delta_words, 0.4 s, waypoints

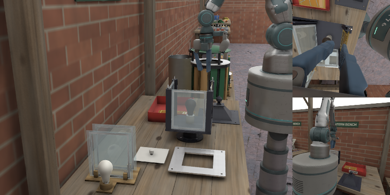R 297 333 1574, 6 100 -3, 93 -7 -36, 21. Base. Camera 684, 0 29 96, 100 1 0

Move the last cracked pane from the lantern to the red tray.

R right 22 down 18 near 52 tipaway 1 ccw 9 tipleft 4 B500500500
